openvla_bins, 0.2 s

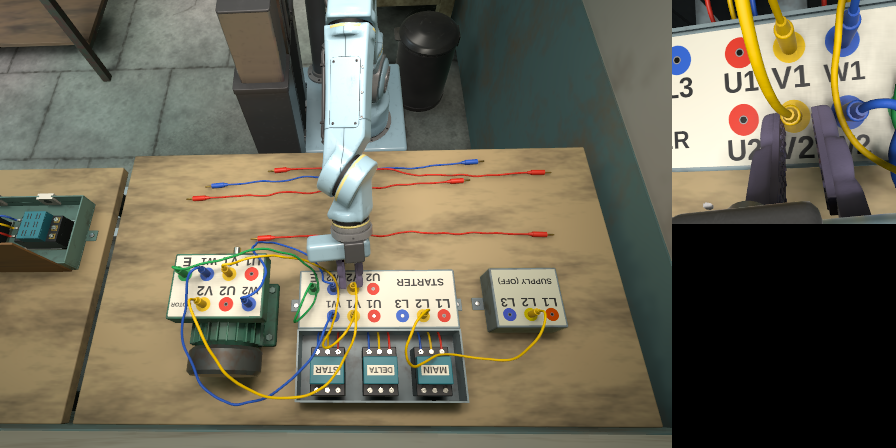R 35 99 717, 9 90 42, -100 10 0, 17. Base. Camera 779, -4 -40 -92

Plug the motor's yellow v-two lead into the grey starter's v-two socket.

128 128 127 128 128 128 89 128 128 128
